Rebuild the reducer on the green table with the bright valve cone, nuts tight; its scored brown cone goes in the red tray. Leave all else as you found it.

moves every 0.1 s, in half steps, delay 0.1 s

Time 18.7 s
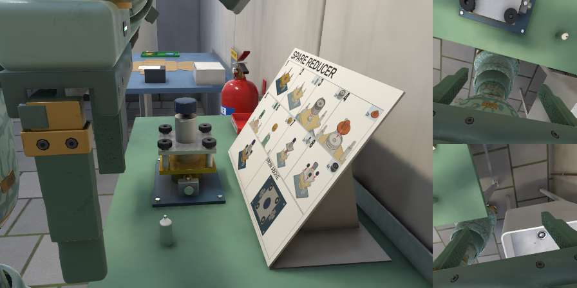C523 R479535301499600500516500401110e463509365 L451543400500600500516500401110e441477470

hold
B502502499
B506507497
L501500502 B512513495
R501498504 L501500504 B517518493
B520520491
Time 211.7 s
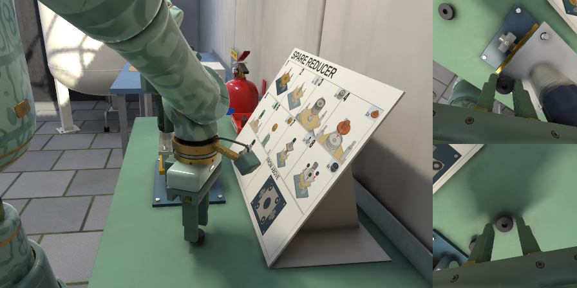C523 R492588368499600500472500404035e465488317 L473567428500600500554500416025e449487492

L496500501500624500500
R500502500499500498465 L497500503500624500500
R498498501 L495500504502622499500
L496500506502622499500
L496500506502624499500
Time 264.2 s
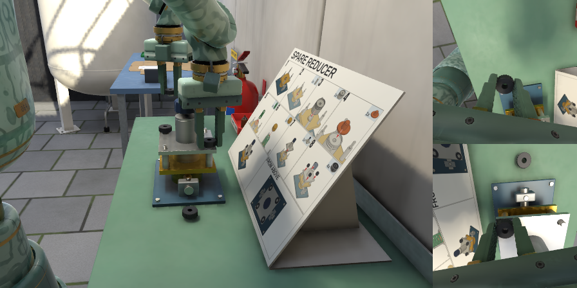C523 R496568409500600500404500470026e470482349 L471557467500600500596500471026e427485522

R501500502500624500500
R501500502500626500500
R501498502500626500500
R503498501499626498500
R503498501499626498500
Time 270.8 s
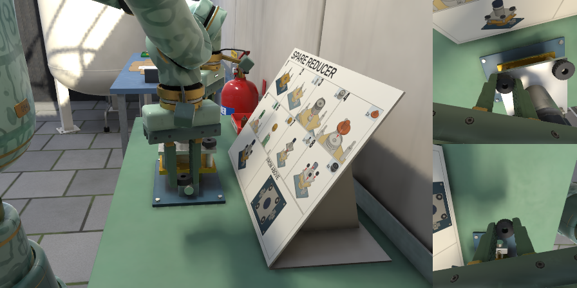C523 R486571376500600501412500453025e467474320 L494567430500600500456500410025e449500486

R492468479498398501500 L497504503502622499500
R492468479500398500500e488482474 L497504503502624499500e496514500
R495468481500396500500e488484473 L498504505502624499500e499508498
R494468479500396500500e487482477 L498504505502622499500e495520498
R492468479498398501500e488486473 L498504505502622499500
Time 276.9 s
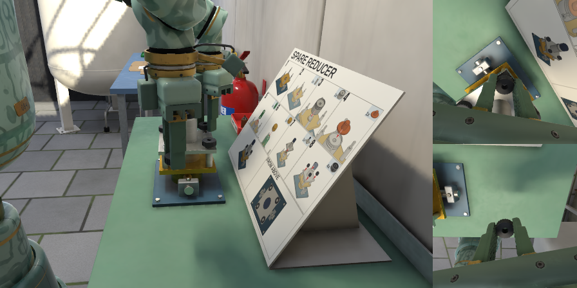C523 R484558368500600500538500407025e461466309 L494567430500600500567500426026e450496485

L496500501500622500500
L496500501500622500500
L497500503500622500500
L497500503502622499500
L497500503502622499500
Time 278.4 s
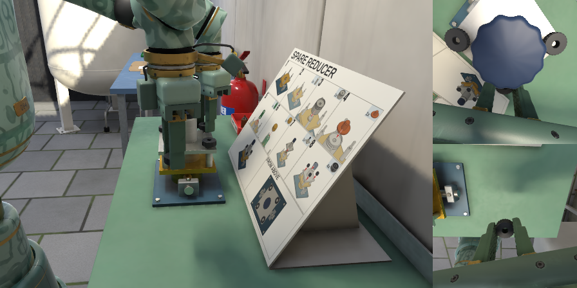C523 R484558368500600500538500407025e461466309 L493567429500600500444500583026e446508484

L502500506500620500500
L502502506499622498500
L501502504499622498500
L501502504500622500500
L501502504500622500500
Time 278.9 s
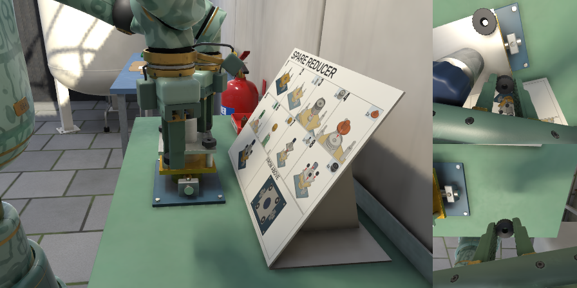C523 R484558368500600500538500407025e461466309 L493567430500600500537500593026e445511484

L501502504500614500510
L501502502500572500509
L501502502500528500500
L498498501
L498498501500492500500
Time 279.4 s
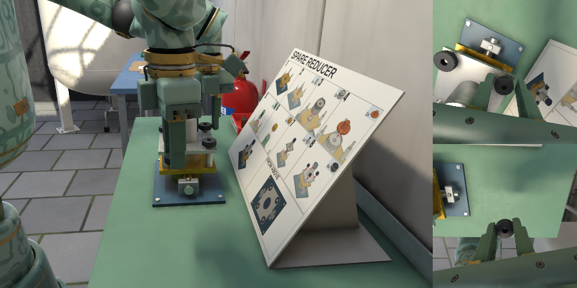C523 R484558368500600500538500407025e461466309 L494567430500600500595501531035e444513483

L498498501500450500500
L500500500500406500500
L500498500499384498500
L500498500500380500500
L497498499500378500500
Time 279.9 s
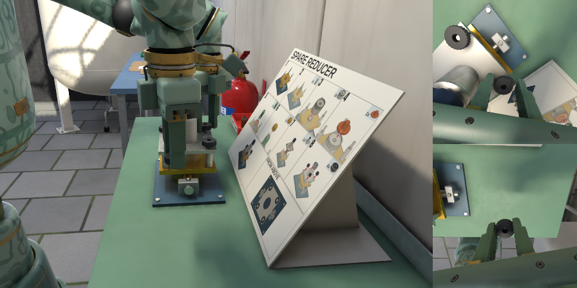C523 R484558368500600500538500407025e461466309 L494567430500600500565500576035e445512484

L499498498500378500500
L500500500500378500500
L500500500500378500500
L498498501500378500500
L498498501500380500500
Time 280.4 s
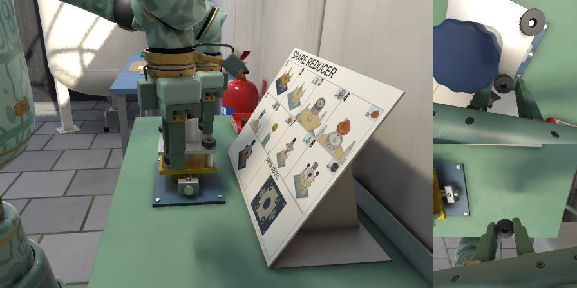C523 R484558368500600500538500407025e461466309 L494568430500600500462500593035e446509485

L498500501500380500500
L500500500500378500500
L500498500500378500500
L498498501500378500500
L499498498498378501500
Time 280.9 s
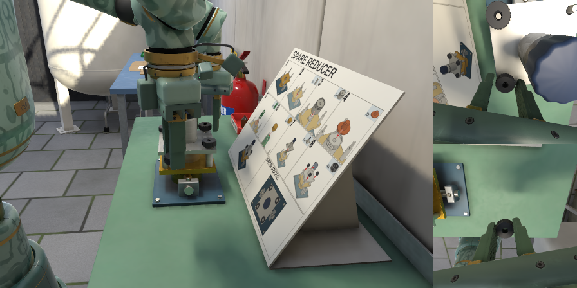C523 R484558368500600500538500407025e461466309 L494567430500600500400500509035e447505485

L500498500498378501500
L498498501500378500500
L498498501500378500500
L499500498500380500500
L500500500500380500500
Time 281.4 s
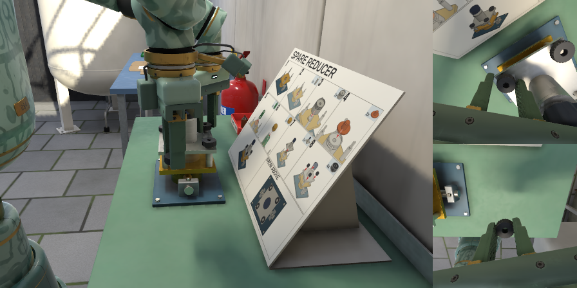C523 R484558368500600500538500407025e461466309 L494567430500600500446500416035e448502486

L500498500500378500500
L498498501498378501500
L497498499498380501500
L498500501500380500500
L499498498500378500500
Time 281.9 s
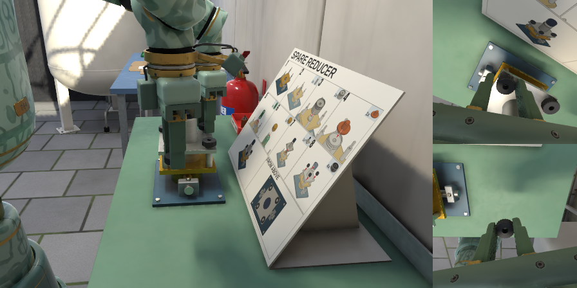C523 R484558368500600500538500407025e461466309 L494567430500600500540500408035e449498485

L500498500500386500500
L500498500500426500500
hold
L497500499
hold
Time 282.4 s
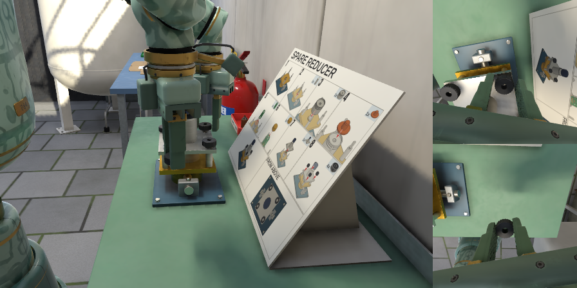C523 R484558368500600500538500407025e461466309 L494567430500600500596500472035e450494485

hold
hold
L498500501500500500465
hold
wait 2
L498498501500526500500
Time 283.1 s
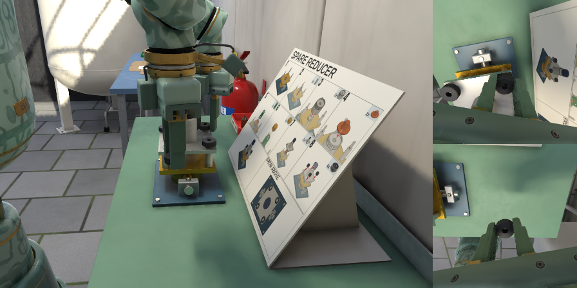C523 R484558368500600500538500407025e461466309 L494567430500600500596500471025e450494485

L498498501500572500500
L498498501500608500500
L498500501500620500500
L498500501500622500500
L496500501500622500500
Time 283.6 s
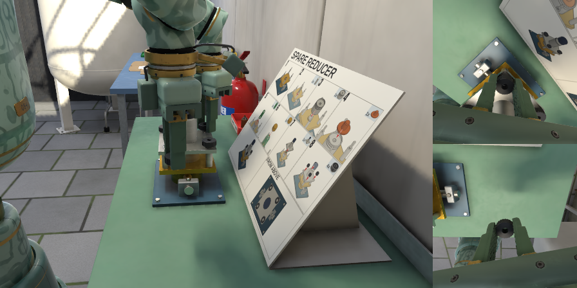C523 R484558368500600500538500407025e461466309 L494567430499600500567500426025e449497485

L497500503500622500500
L497500503500622500500
L497500503500622500500
L497500503500622500500
L498500505500622500500
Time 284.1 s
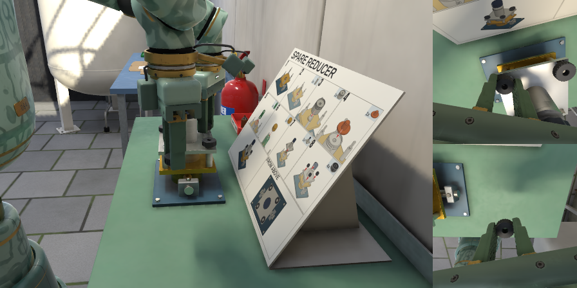C523 R484558367500600500538500407025e461466309 L494567430500600500455500410025e448502485

L498500505500622500500
L498500505500622500500
L498500505500622500500
L498500507502622499500
L498500507502622499500
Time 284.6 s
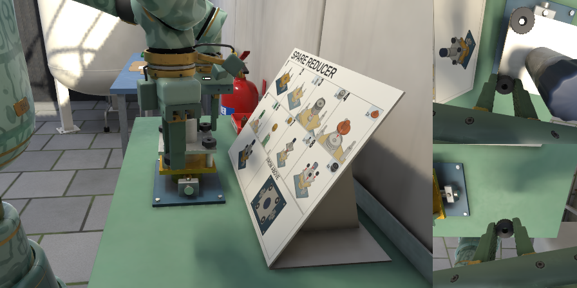C523 R484558367500600500538500407025e461466309 L494567429500600500401500487025e447506485

L500500506502622499500
L500500506502622499500
L500500506502622499500
L500500506501622497500
L500500506501622497500
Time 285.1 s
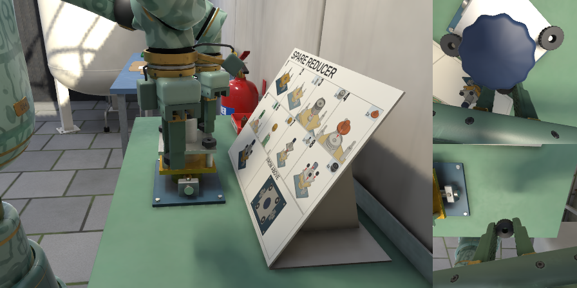C523 R484558368500600500538500407025e461466309 L493567429500600500452500588025e446509484

L500500506500622500500
L501500504500622500500
L501500504500622500500
L501500504500622500500
L501500504499622498500
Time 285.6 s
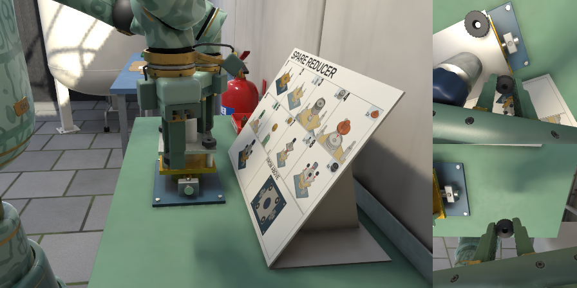C523 R484558368500600500538500407025e461466309 L493568430500600500556500583025e445512483

L500500504499596498510
L499500503500548500500
L498500501500514500500
hold
L500498500500474500500
